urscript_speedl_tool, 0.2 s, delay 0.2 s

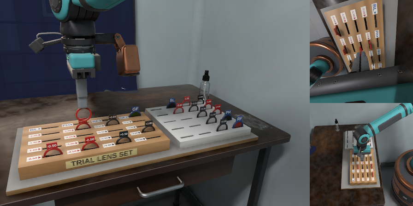R -164 208 539, 0 100 0, -41 0 91, 2. Camera 338, 2 35 94, 100 -4 0

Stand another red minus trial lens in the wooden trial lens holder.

speedl(in_tool([-0.004, 0.002, 0.102, 0.00, 0.00, 0.00]), a=5)
rq_move(255)
